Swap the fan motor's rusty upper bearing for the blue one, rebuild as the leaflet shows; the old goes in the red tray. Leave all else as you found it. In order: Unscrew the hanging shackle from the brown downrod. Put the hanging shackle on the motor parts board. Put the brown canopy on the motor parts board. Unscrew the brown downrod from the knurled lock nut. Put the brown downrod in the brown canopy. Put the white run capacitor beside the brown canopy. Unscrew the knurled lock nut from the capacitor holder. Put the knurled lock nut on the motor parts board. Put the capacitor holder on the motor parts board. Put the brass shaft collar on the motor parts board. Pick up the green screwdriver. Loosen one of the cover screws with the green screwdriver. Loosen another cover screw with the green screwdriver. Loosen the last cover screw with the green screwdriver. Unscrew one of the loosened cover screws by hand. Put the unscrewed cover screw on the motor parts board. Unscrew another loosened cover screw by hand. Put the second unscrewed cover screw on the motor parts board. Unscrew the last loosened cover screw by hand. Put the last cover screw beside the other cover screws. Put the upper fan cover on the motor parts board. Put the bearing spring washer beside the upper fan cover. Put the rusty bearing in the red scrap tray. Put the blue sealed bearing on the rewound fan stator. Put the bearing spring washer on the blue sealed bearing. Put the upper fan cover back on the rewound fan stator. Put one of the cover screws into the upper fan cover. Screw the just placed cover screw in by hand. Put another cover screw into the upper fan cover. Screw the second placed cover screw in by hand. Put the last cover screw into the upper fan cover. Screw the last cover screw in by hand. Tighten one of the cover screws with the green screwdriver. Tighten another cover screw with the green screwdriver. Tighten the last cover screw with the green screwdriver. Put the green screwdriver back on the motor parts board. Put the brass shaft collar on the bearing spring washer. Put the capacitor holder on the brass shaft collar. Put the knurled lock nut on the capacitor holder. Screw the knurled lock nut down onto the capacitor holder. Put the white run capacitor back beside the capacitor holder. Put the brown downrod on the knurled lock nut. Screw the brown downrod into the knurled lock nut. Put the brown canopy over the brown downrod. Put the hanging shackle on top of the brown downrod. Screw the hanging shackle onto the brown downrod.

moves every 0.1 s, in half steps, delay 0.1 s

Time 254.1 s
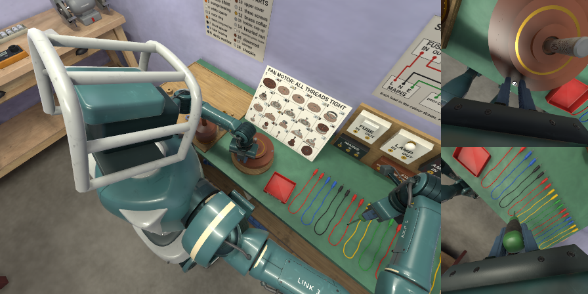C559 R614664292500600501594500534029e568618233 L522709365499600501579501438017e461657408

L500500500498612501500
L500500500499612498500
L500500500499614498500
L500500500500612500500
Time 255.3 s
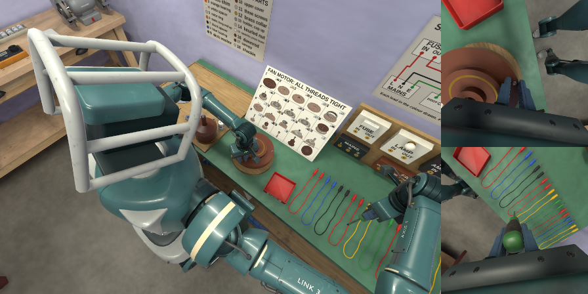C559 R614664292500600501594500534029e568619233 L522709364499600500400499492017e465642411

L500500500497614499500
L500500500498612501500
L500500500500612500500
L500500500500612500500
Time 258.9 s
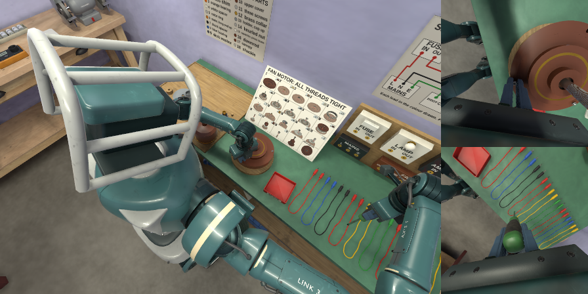C559 R614664292500600501594500534029e568618233 L522708365499600500588501548008e459665403

L500496500
hold
hold
hold
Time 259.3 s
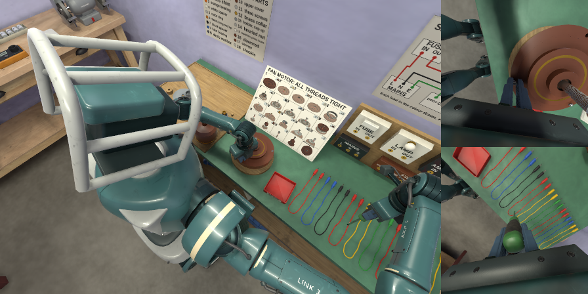C559 R614664292500600501594500534029e568618233 L522708365499600500587501548008e459665403

hold
L500488500
L500476500
L500464500
L498460501
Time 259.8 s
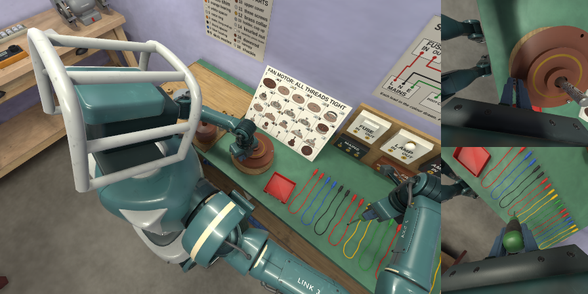C559 R614664292500600501594500534029e568618233 L522703365499600500587501548008e460664404

L488466511500504500500
L472472524500508500500e481476533
L451468544500514500500e459460556
L433460558501518502500e442440569
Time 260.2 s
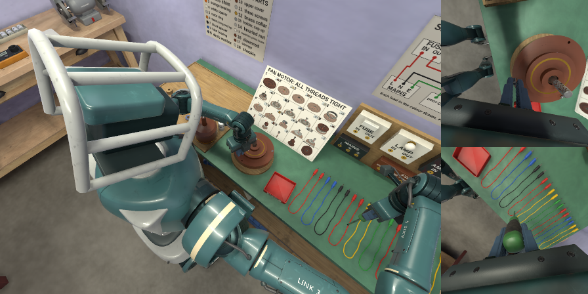C559 R614664292500600501594500534029e568619233 L516696370500600500590500543008e456658411

L426454564501520502500e428430570
L424452565500520500500e419434561
L426454564498520501500e414450548
L426454564498520501500e410448539
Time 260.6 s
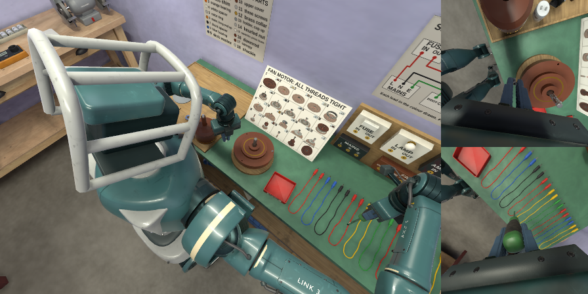C559 R614664292500600501594500534029e568619233 L500686383500600500596500529008e439645424

L425454567501520502500e404444533
L425460567501520502500e399456522
L423474568498520501500e390470511
L419486570498520501500
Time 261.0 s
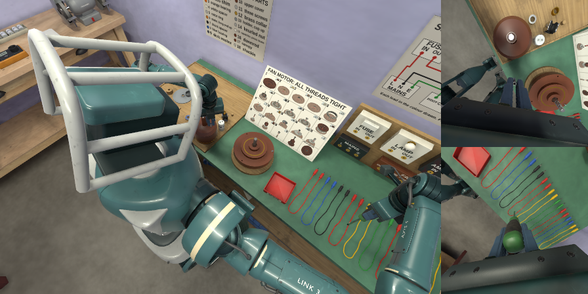C559 R614664292500600501594500534029e568619233 L482677399500600500599500513008e417636429

L418494571500520500500
L416500572501520502500
L419502570501520502500
L420500572500520500500
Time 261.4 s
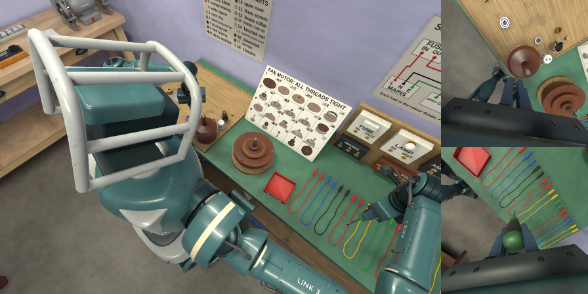C559 R614664292500600501594500534029e568619233 L464677415500600500600500498008e393632425

L417500574500520500500
L419500573500520500500
L420500572501520502500
L419504570503522501500
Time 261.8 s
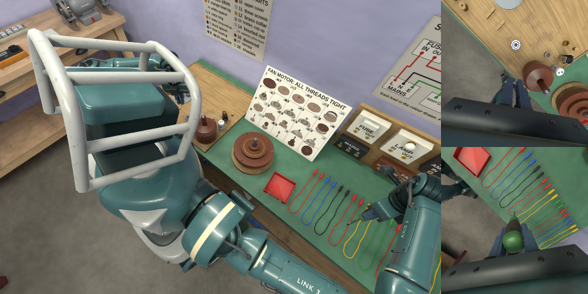C559 R614664292500600501594500534029e568619233 L448677428500600500599500485008e374627416

L422518566502522499500
L427536563500520500500
L431554562501520502500
L436564559501520502500
